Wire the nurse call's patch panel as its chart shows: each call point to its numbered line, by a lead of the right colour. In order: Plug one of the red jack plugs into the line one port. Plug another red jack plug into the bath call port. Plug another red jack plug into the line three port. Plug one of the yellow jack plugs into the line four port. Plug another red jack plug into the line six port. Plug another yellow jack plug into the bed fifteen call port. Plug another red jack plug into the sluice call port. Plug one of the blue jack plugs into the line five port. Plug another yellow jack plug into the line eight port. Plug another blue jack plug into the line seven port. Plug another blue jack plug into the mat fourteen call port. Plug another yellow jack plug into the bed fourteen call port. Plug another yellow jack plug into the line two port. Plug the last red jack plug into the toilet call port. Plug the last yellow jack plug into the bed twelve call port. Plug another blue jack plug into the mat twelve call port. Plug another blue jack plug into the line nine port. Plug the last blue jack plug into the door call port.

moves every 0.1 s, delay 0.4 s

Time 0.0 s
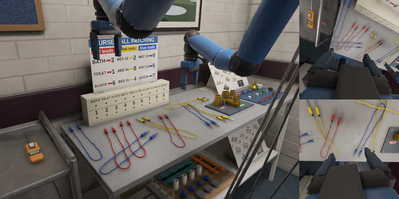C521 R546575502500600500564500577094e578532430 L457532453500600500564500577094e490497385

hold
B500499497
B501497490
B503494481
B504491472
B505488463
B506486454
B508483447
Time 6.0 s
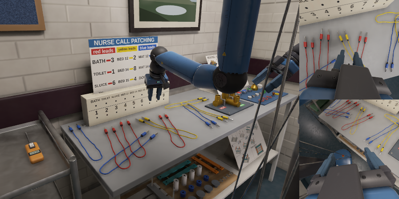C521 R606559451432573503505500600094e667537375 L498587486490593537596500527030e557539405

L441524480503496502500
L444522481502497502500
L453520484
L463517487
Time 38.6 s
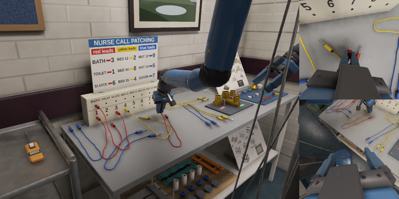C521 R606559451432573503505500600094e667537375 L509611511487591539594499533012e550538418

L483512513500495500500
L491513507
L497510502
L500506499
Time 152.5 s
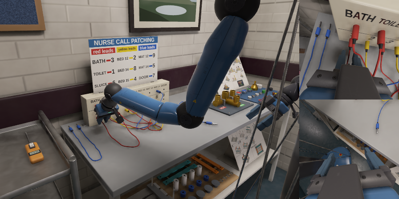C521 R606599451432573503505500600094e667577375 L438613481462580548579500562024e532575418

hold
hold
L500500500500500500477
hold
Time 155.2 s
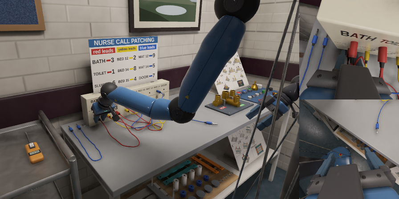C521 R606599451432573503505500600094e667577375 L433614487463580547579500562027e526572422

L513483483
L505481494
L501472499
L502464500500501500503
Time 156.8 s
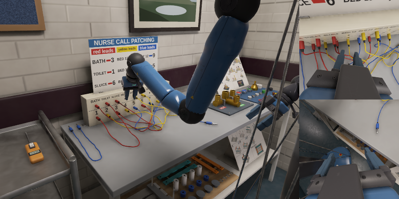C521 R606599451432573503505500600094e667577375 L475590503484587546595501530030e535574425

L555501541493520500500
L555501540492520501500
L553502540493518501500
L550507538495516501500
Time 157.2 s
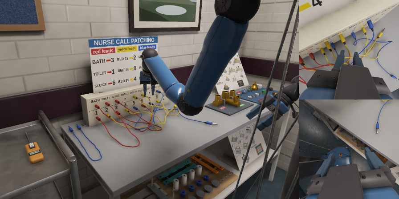C521 R606599451432573503505500600094e667577375 L499590521500593538600501499030e536571436

L542519532497511501500
L532531524498507500500
L518538513499504500500
L507537506
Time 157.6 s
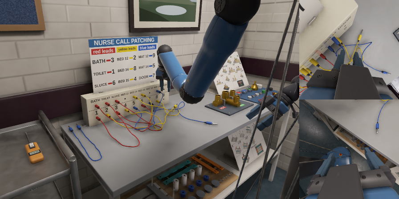C521 R606599451432573503505500600094e667577375 L522591539507596526596501471030e540565451

L501528502
L499517500
L499508499
hold
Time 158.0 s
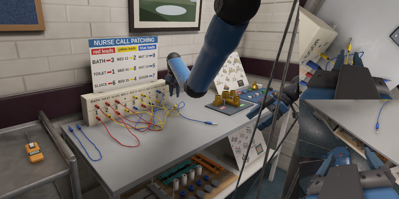C521 R606599451432573503505500600094e667577375 L534605548509597521592500461030e545562459

hold
hold
L500504500
L501508501500501500500
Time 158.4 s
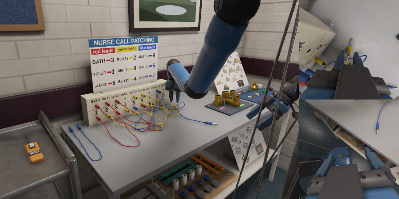C521 R606599451432573503505500600094e667577375 L535612548509597522592500462030e545562458

L502513501500502500500
L503517502500502500500
L502516502
L501512501
L500508501
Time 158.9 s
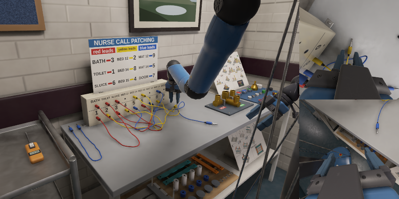C521 R606599451432573503505500600094e667577375 L535614549509597522592500461030e545562457

L500505501500500500470
hold
L500500500
hold
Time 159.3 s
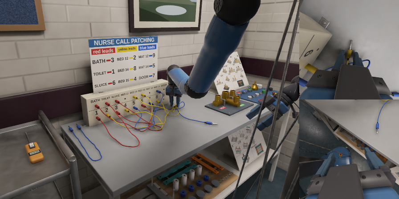C521 R606599451432573503505500600094e667577375 L536620549510597522591500460030e546562458

hold
hold
L500499500
L500493500
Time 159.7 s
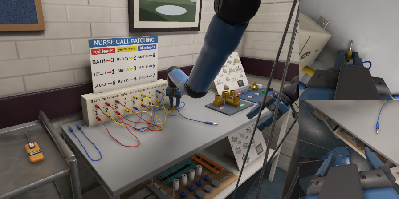C521 R606599451432573503505500600094e667577375 L536622550510597522591500460024e545562458

L500485500
L500471500500499500500
L500458499500497500500
L499449495500492500500
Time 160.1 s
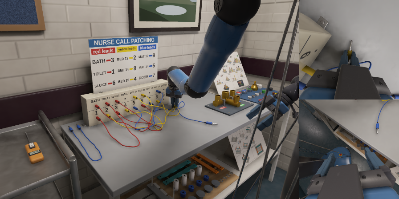C521 R606599451432573503505500600094e667577375 L536622550510597522591500460013e545562458

L497447489499487500500
L494457477499484500500
L491471465500482500500
L485486453500479499500
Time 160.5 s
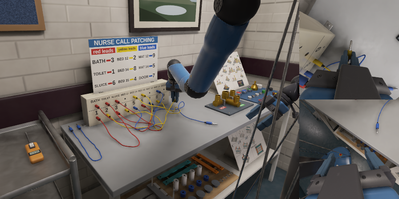C521 R606599451432573503505500600094e667577375 L535610549509597522592500462013e546562458

L477496446499477499500
L467500447499476500500
L458501451499475500500
L451501457499475500500
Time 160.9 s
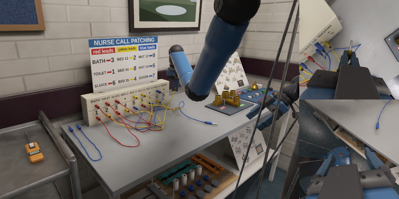C521 R606599451432573503505500600094e667577375 L533591540503597524599501484013e546565454

L446501462499475500500
L442501470499477500500
L438501478499478500500
L437501490500482501500
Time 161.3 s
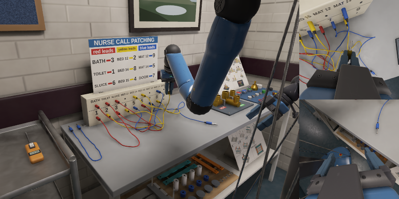C521 R606599451432573503505500600094e667577375 L519590518496597524598500519013e545572438

L440503500500488501500
L452509504499494501500
L466515505500497501500
L481516503
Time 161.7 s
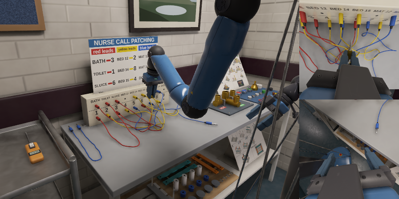C521 R606599451432573503505500600094e667577375 L495590504489597520585499552013e538573434

L493512501
L499507499
hold
L500500500
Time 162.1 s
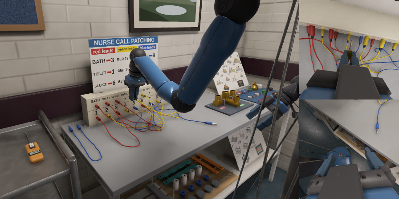C521 R606599451432573503505500600094e667577375 L474594505486597518579500562013e529569438

hold
hold
hold
L499499502
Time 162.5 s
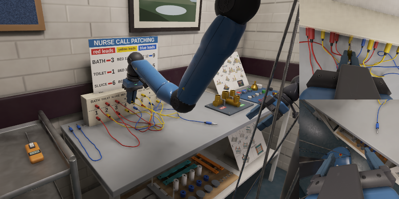C521 R606599451432573503505500600094e667577375 L472597505485597519578500562013e529569438

L497499505500501500500
L496500506
L495500506
L495500507
L494499508
L493500510
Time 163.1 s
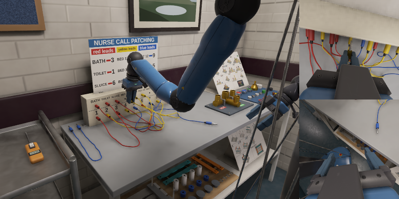C521 R606599451432573503505500600094e667577375 L471597506485597519579500562013e528568439

L492500510
L491500512
L491500512
L490500514
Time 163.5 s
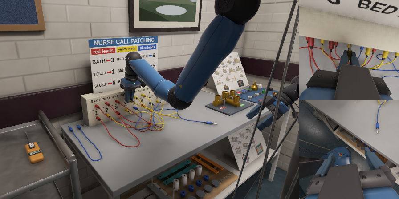C521 R606599451432573503505500600094e667577375 L469597509485597519579500561013e526567441

L491500512
L493500510
hold
hold
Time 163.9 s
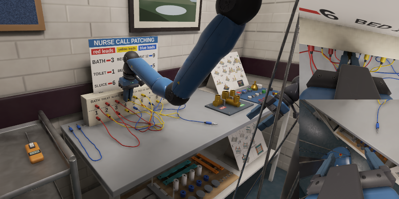C521 R606599450432573504505500600094e667577375 L466597513486597518579500561013e524564444

hold
L497500504
L500500500503500502514
L501500499
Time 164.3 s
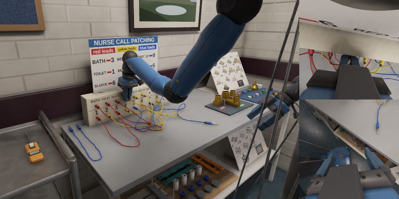C521 R606599450432573504505500600094e667577375 L465597514487598517579500562013e522563446

hold
hold
hold
hold
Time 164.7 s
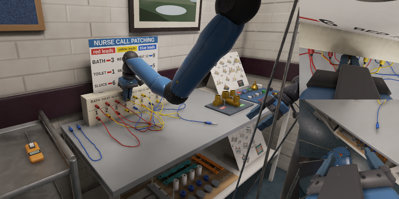C521 R606599451432573503505500600094e667577375 L465597514486597518579500562013e523564445

L501500499
L503496496
L506489492
L508475489
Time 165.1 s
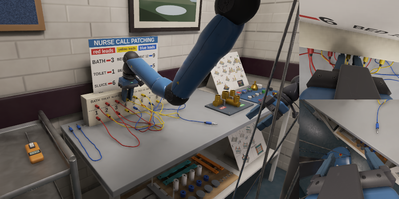C521 R606599451432573503505500600094e667577375 L466597514485597520579500561027e524564444

L508463488500500500503
L500460489
L487464490
L469474484
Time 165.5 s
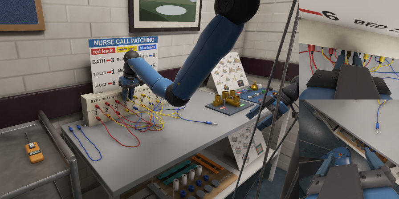C521 R606599451432573503505500600094e667577375 L467595512485597520579500561027e525565443

L454485476
L446493472501500501500
L443497470504500503500
L442498469507500505500
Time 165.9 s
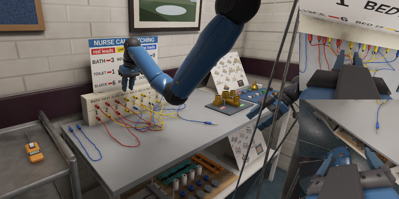C521 R606599451432573503505500600094e667577375 L467579507485597520579500561030e522563444

L443499469508500507500
L445503470509500508500
L448510472509500508500
L458523477508500507500
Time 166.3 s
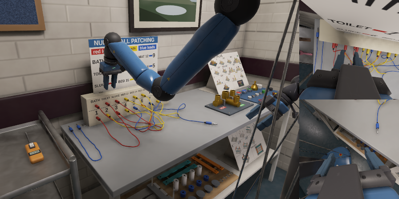C521 R606599451432573503505500600094e667577375 L444575495483596522579499561030e510558441

L471537484508500507500
L485550492507499506500
L495556497506499505500
L500551499504500504500
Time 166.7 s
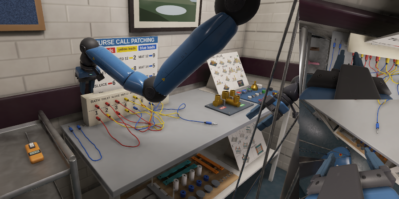C521 R606599451432573503505500600094e667577375 L420577482474590534579499561030e501556431

L501541500
L501528501
L501517501
L501508500
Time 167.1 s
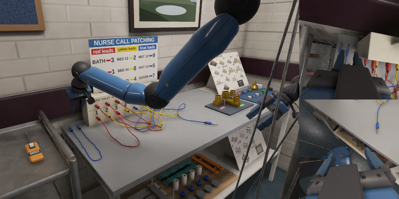C521 R606599451432573503505500600094e667577375 L411597477467584543579499561030e505561425

hold
L501500500
hold
hold
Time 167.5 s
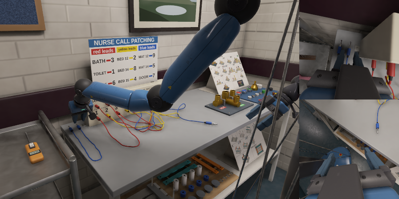C521 R606599451432573503505500600094e667577375 L411610477466583544579500561030e507562424

L499504501498500499500
L499508502496501497500
L498513504493502494500
L497516505491503493500
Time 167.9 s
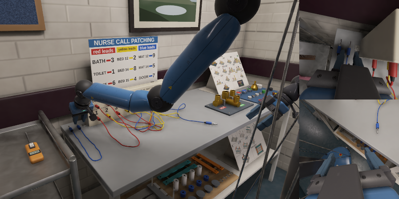C521 R606599451432573503505500600094e667577375 L412611477466583544579500561030e507563424

L497516503494502496500
L499513501
L500509501
L500504501500500500470
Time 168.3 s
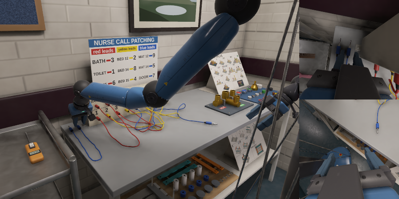C521 R606599451432573503505500600094e667577375 L411616479472588538580500559030e503559427

L500502500
hold
hold
hold
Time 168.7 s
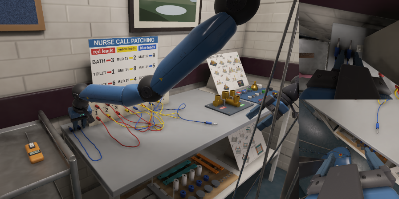C521 R606599451432573503505500600094e667577375 L410621479474590535581500558030e499555429

L500500500
hold
L504498496
L508493490
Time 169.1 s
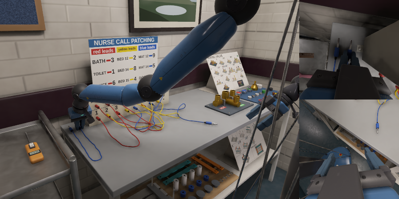C521 R606599451432573503505500600094e667577375 L410621479475590535581500558013e498555429

L512481484
L514467482
L512453486
L510445491
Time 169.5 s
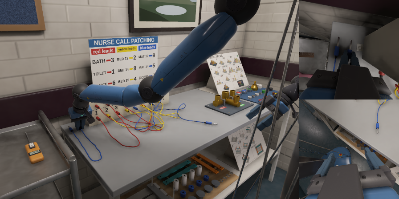C521 R606599451432573503505500600094e667577375 L411621478474590535581500558012e499556429

L518450490
L529462486
L543477481
L554489476500500499500
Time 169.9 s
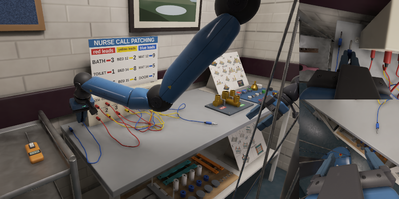C521 R606599451432573503505500600094e667577375 L417604472474590535581500559012e506562424

L558496473
L559499473
L560501476
L561501481
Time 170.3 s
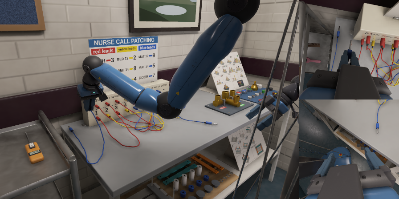C521 R606599451432573503505500600094e667577375 L432590465474590535581501559012e514567421

L563501493
L563501507500499499500
L559500522
L555500533
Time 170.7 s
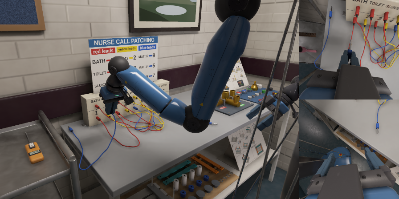C521 R606599451432573503505500600094e667577375 L458589453474590535581500559012e536576413

L552501539500500499500
L550501542
L545500547500499500500
L537500552
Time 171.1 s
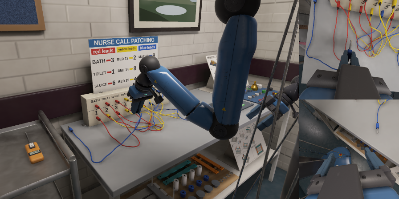C521 R606599451432573503505500600094e667577375 L484589459474590535580500560012e557579406

L523500559501500499500
L511500564501500499500
L501500567
L494500566
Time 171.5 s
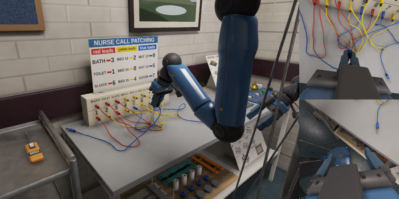C521 R606599451432573503505500600094e667577375 L505589477473590533579501561012e560579401

L492501564
L493503560501499500500
L494508549
L496513536
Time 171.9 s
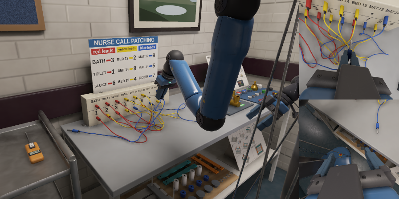C521 R606599451432573503505500600094e667577375 L508589505473590534579501561012e551578418

L498514520
L499512508
L500506502
hold
